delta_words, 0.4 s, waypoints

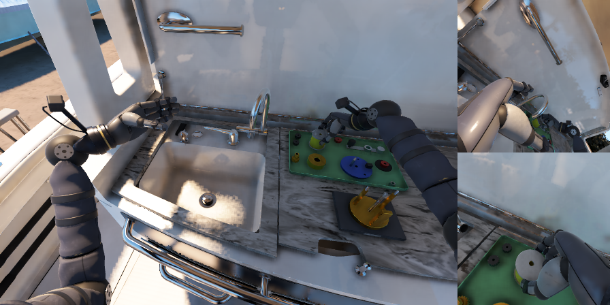R 334 490 560, -37 93 5, 15 1 99, 30, tips 15 16 124, 15 78 125, 6 44 66, -9 41 58, -21 40 53. L -145 286 409, 100 -7 2, 1 -7 -100, 96, tips 15 12 123, 21 -106 124, 4 -106 125, -13 -107 122, -28 -104 102. Base. Camera 542, 0 72 70, 100 0 0

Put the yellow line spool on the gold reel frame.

R right 3 up 61 near 17 close 15t501512498i501488498m500501498r499501498l500501498 L right 0 tipaway 0 B500500500
